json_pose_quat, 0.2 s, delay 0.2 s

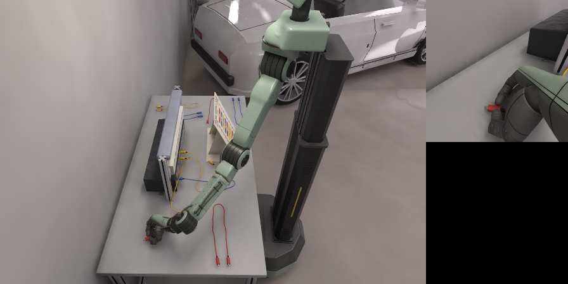R 595 462 824, 50 37 -79, 48 -87 -10, 3, tips 21 39 130, 25 69 132, 8 54 76, -14 52 67. Base. Camera 240 1040 1977, 7 -73 -68, -100 -9 -1
{"arm": {"position": [0.595, 0.462, 0.824], "rotation": [0.129, -0.919, -0.222, -0.301], "gripper": 0.003, "thumb": [0.021, 0.039, 0.130], "index": [0.025, 0.069, 0.132], "middle": [0.008, 0.054, 0.076], "ring": [-0.014, 0.052, 0.067]}, "base": [0.000, 0.000, 0.000]}

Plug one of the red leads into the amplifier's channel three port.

{"arm": {"position": [0.594, 0.461, 0.820], "rotation": [0.130, -0.918, -0.220, -0.302], "gripper": 0.016, "thumb": [0.021, 0.031, 0.129], "index": [0.023, 0.079, 0.131], "middle": [0.008, 0.052, 0.085], "ring": [-0.013, 0.049, 0.077]}}
